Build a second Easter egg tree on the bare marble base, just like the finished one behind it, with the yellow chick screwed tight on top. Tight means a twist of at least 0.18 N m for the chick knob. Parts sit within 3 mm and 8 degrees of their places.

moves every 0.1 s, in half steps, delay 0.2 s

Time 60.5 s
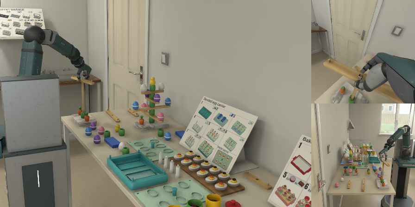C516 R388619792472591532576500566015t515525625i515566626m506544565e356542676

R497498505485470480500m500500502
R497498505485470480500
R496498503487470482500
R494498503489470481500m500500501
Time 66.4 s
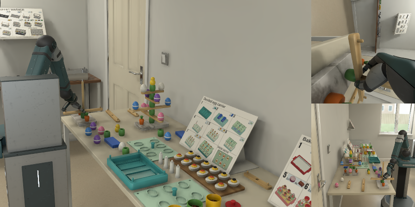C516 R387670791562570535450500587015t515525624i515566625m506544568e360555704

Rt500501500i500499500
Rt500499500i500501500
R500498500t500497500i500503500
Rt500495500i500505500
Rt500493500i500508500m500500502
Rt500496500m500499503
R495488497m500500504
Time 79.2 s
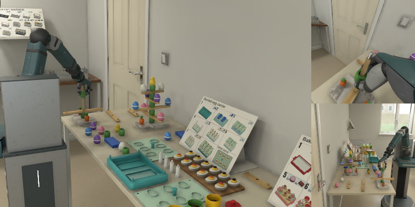C516 R388643792472591532575500566029t515524624i521568625m504568625e359545685

R500574498
R500554498
R500534500
R500516500
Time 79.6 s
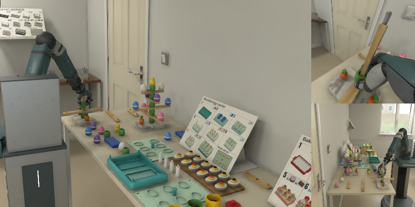C516 R388660792472591532575500566029t515524624i521568625m504568625e363550695

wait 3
Rt501506499i499495499m500498499
R500498500t499500500i500499500m500499500
Rt500498500i500502500m500502500
Rt500496500i500504500m500504500
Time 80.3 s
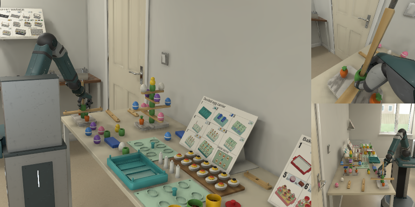C516 R388663792472591532575500566029t515524624i521568625m504568625e364552698

Rt501492500i500508500m500509500
R500496500t501494500i500508500m500508500
R502482498i500505500
R505468493t500499500
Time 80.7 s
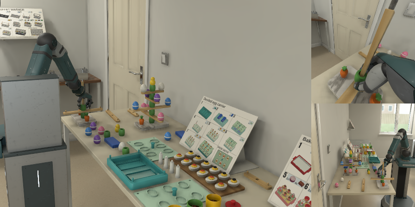C516 R388663792472591532575500566038t515519624i521573625m504573625e364552698

R507460491500502500500
R507462491
R505476495
R502492500500500500500
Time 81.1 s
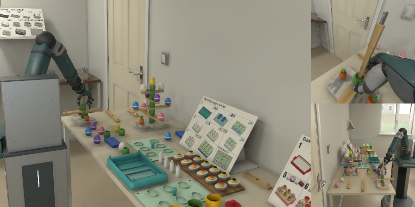C516 R389657791472591532576500565047t515515624i521578625m504578625e362549694

R500498502
hold
hold
Rt500497501i499504501m500495498
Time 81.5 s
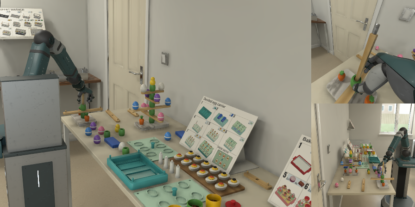C516 R390654790473591532576500565047t515515624i521578625m504578625e362548692

Rt500489501i498513501m501479488
Rt500480500i496521500m502468468
Rt500477498i495520498m502474459
Ri496514497m502487468
Rt500491498
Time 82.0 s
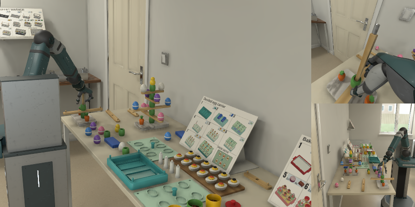C516 R390654790473591532576500565057t515500625i518596626m505550602e362548691

Rt500497499m500498493
Rm500500495
R504500497t500505501i500495501
R517502489500504500500t500516501i500489501m500501498
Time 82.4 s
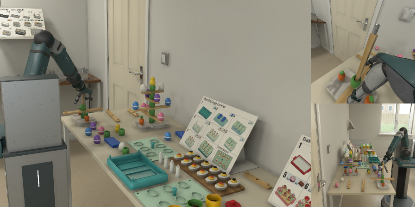C516 R390654790473591532576500565071t515488623i515605624m506543577e362548691

R536504482502508500500t500516501i500487501
R566506492502512500500t500512500i500487500
R590512508502516500500t500512500i500487500
R604516530504518501500t500513500i500487500
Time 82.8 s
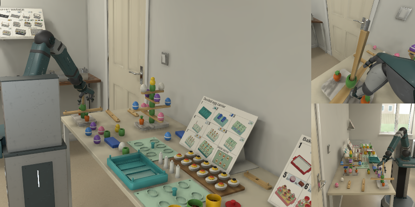C516 R395655788474590534579499562050t515503624i515593625m506544574e363548691

R604516544507518503500t500504500i500497500
R602518553505518503500t500507500i500495500m500500498
R598520559505518505500t500502500i500496500m500500499
R595524564507516505500m500500501
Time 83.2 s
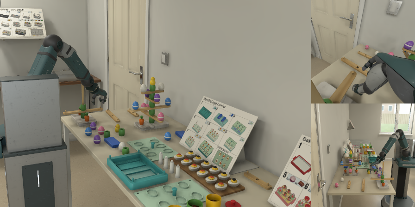C516 R416658796478589539586499551033t515513624i515581625m506544574e371554698

R585530565507514505500t500501500i500497500m500500501
R562544557509512505500t500507499i500493499m500500499
R533554545511510502500t500502500i500497500m500500499
R506550527512506502500t500499500i500502500m500500501
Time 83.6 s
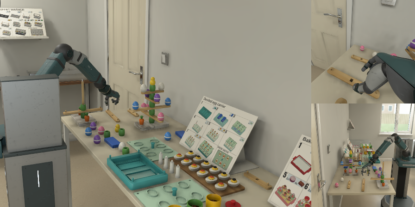C516 R434664810478587545591502541028t515517624i515576625m506544574e381566709

R488540512510502500500m500500501
R486524502
hold
hold
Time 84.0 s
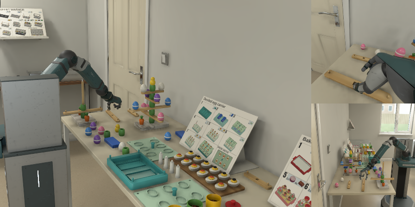C516 R435673815479583551592500538027t515517624i515576625m506544574e385575716

hold
R499516504
R496534511
R494542513500498500500
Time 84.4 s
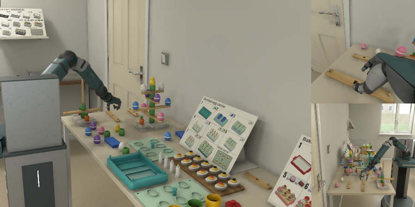C516 R434674815479583552592500538028t515517624i515576625m506544574e385576716

R494540511t500506500i500496500
R495536509
R497530509i500496500
R499516506t500504500i500496500
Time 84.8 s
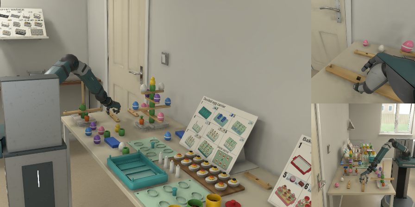C516 R433682818478583551592500539024t515520624i515575625m506544574e386581720

R500506500500500500500t500504500i500496500
R500500498t500504500i500496500
Rt500504500i500496500
Rt500504500i500496500
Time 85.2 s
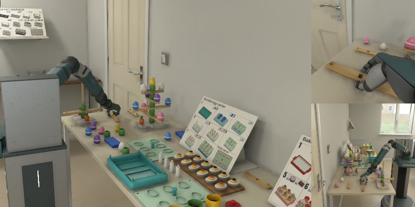C516 R433686819478583551592500540017t516525624i515570625m506544574e386584721

Rt500502500i500499500
R500498500t500505499i501495499m500500498
R500482500t500508498i501492498m500500497
R498462500t500507498i500493498m500500497
R491436493t500505499i500495499m500500497
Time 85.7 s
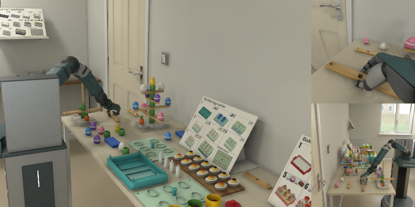C516 R433685819478583551592500540014t515527625i516568625m506544573e386584721

R482418487500498500500t500504499i500496499m500500497
R468410479500496498500m500500497
R459408474500496500500t501506499i501494499m500500497
R453406471498496500500t501507499i501493499m500500497
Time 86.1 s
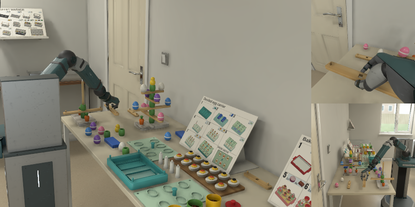C516 R430671817478583551592500540014t515527624i515568625m506544569e383576717

R451406471498496500500t501508498
R451406471500494500500t501509498i501492498m500501498
R451406471i501491498m500501498
R449406470498494500500m500501498
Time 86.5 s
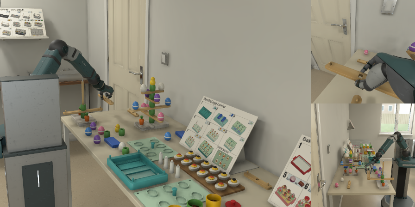C516 R421651810476583551590500543013t515528624i515568625m507544566e376561706

R447408470498494500500m500500498
R449408470498494500500
R449408470498494502500
R444410468500494500500
